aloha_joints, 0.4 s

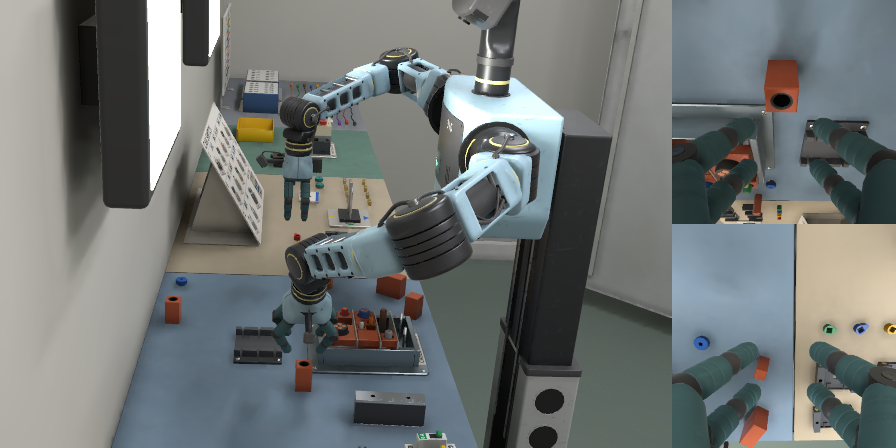R joints 109 80 -122 124 -95 77 -47, 379 -321 1051, 0 0 -100, 0 -100 0, 37, tips 19 -27 131, 19 27 131, -19 27 131, -19 -27 131. L joints 86 60 -118 121 -94 42 57, 369 130 974, 1 -44 -90, 100 2 0, 42, tips 19 29 131, 19 -29 131, -19 -29 131, -19 29 131. Torso joints 845. Base. Camera 436 1490 1722, -8 -93 -36, -100 6 6
[1.508, 1.053, -2.055, 2.111, -1.635, 0.732, 0.995, 0.38, 0.019, 0.029, 0.131, 0.019, -0.029, 0.131, -0.019, -0.029, 0.131, -0.019, 0.029, 0.131, 1.905, 1.399, -2.131, 2.157, -1.653, 1.350, -0.815, 0.33, 0.019, -0.027, 0.131, 0.019, 0.027, 0.131, -0.019, 0.027, 0.131, -0.019, -0.027, 0.131, 0.845, 0.000, 0.000, 0.000]

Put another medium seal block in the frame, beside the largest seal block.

[1.435, 1.019, -2.073, 2.049, -1.668, 0.662, 0.972, 0.38, 0.019, 0.030, 0.131, 0.019, -0.029, 0.131, -0.019, -0.030, 0.131, -0.019, 0.029, 0.132, 1.905, 1.399, -2.131, 2.157, -1.653, 1.349, -0.815, 0.33, 0.019, -0.027, 0.131, 0.019, 0.027, 0.131, -0.019, 0.026, 0.131, -0.019, -0.027, 0.130, 0.845, 0.000, 0.000, 0.000]
